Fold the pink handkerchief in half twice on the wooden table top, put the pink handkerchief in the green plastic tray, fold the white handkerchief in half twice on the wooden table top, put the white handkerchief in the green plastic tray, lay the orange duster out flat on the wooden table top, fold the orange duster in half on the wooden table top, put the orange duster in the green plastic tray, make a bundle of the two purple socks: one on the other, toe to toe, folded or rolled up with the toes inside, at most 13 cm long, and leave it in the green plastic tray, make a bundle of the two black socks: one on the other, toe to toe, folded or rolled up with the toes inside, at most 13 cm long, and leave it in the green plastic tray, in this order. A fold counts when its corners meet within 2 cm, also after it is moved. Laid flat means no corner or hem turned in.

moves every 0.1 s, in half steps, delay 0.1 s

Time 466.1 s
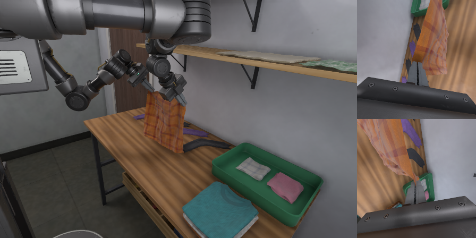C525 R511571448551579536559438552002e506492375 L470572493569572511442563449002e385576465

R527502522 L527502524504494506500
R523502519 L523504521506494506500
R517502515e498512500 L515504517506494506500
R509508509 L509508509504494506500
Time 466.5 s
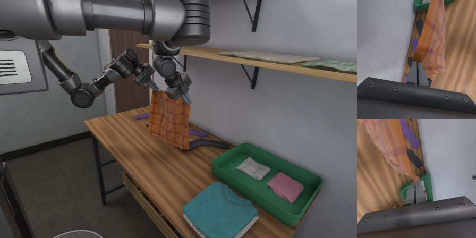C525 R516572452551579536559438552002e506493376 L476572498565574516441562448002e390573468

R502524502 L502524502506492506500
R498542496 L496542496508492506500
R491550491 L491552491506492506500
R487548487 L487548487506494504500
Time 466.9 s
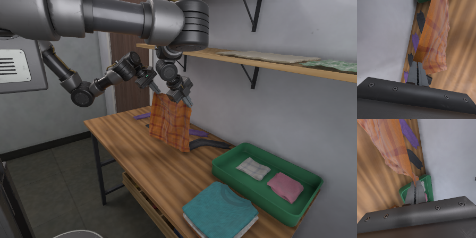C525 R517577453551579536559438552002e506498376 L477577499561576522441562448002e389573468

R475544478 L475544478504496504500
R466536470 L466536472504496502500
R460534465 L460536469e446516529
R462534470 L462534468502498502500e446516529
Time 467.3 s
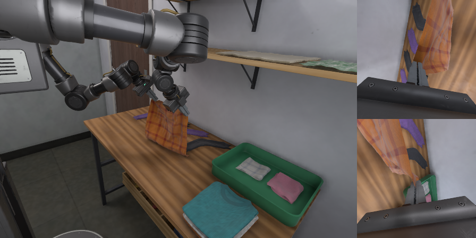C525 R512586448551578536559438552002e505506374 L472587494558577527441562448002e380578468

R466536472 L466536470e453512521
R470534474 L470534474502498502500e459510511
R472534472 L472534472e461510508
R474532474 L473530476502498502500e465508512
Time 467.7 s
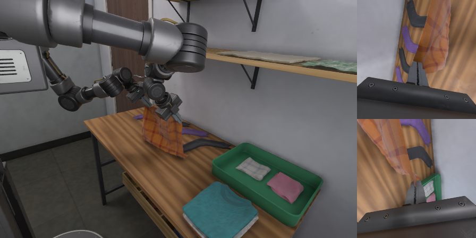C525 R506593443551578536559438552002e505510373 L465593489556578528441562448002e373580471

R475530476 L473530476e469506510
R475528480 L475528478
R477526483e496516502 L477526483500498502500
R479524483 L479524483
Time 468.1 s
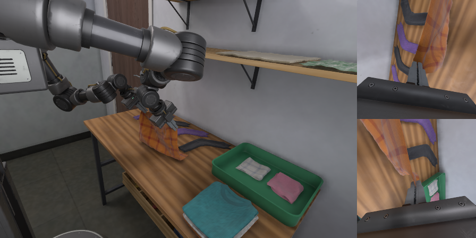C525 R501599439551578536559438552002e504515372 L460599484556578529441562448002e366581472

R483522485 L483522487
R485522485 L483524485502500502500
R485518485 L485518487
R485518487 L487518487
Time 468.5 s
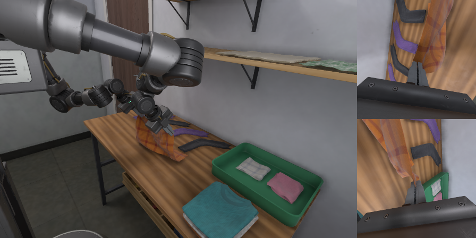C525 R497603435551578536559438552002e503518372 L457604481555578530441561448002e363582472

R487516489 L487518489500498500500
R489516489 L489516491
L492510494
hold
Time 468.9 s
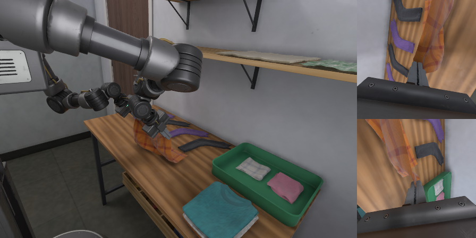C525 R494607433551578536559438552002e503521371 L454607479554578531441562448002e360583470

R500500500
hold
hold
hold
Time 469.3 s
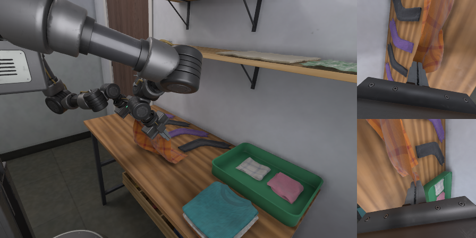C525 R494607433551578536559438552002e503522370 L454608478554578531441562448002e359583469

hold
hold
hold
R506494504 L504492504
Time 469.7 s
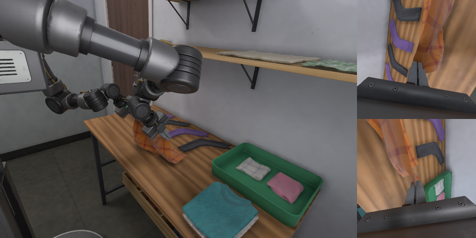C525 R494607433551578536559438552002e503522371 L454608478554578531441562448002e359583469

R511488511 L507484508
R515482513 L513478513498500500500
R515484515 L513478513
R517482515 L515476513498502500500e514486531
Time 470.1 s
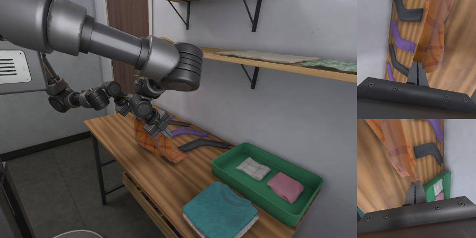C525 R496605434551578536559438552002e503520371 L455605480554578531441562448002e362582472

R519480517 L517472515e510488535
R521476519 L519470517498502498500e508490525
R521474519 L523464519e515492513
R525472522 L525464520498502498500e520494501
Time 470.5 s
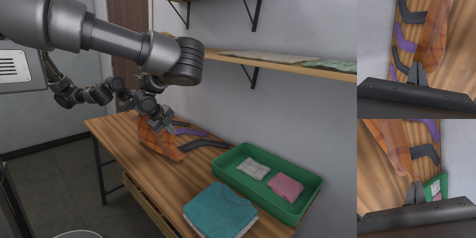C525 R500602438551578536559438552002e504517371 L459600483555578530441562448002e365579479

R527470522 L529460522498502498500
R527470522 L531458524498502498500
R527468522e503470508 L532456526498502498500
R527466524 L534454526498502498500
